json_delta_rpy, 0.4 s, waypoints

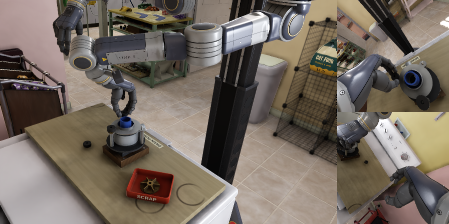R 484 -324 273, 0 0 -100, 88 47 0, 46, tips 15 17 124, 23 77 125, 6 77 125, -10 40 66, -22 39 59. L 476 -47 144, -1 -1 -100, 100 6 -1, 18, tips 15 -30 124, 24 -63 125, 7 -62 125, -10 -42 56, -22 -42 51. Base. Camera 913 550 567, -64 -59 -49, -71 70 7

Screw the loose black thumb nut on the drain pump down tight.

{"right": {"position": {"x": -0.6, "y": -1.6, "z": -0.2}, "rotation": {"roll": 0.1, "pitch": 0.0, "yaw": 0.0}, "grip": 0.48, "thumb": {"thumb_x": 0.2, "thumb_y": -0.2, "thumb_z": 0.0}, "index": {"index_x": 0.0, "index_y": -0.5, "index_z": 0.3}, "middle": {"middle_x": 0.0, "middle_y": 0.8, "middle_z": -0.1}, "ring": {"ring_x": 0.0, "ring_y": -0.1, "ring_z": -0.5}, "little": {"little_x": 0.2, "little_y": -0.1, "little_z": 0.0}}, "left": {"position": {"x": 0.3, "y": 0.3, "z": 0.7}, "rotation": {"roll": 0.4, "pitch": -0.8, "yaw": 23.7}, "grip": 0.25, "thumb": {"thumb_x": 0.3, "thumb_y": 3.9, "thumb_z": 0.2}, "index": {"index_x": -0.2, "index_y": -3.6, "index_z": 0.4}, "middle": {"middle_x": 0.0, "middle_y": -3.4, "middle_z": 0.4}, "ring": {"ring_x": -0.2, "ring_y": -0.2, "ring_z": -0.1}, "little": {"little_x": 0.4, "little_y": 0.0, "little_z": -0.2}}, "base": {"forward": 0.1, "left": -0.1, "turn_left": 0.0}}
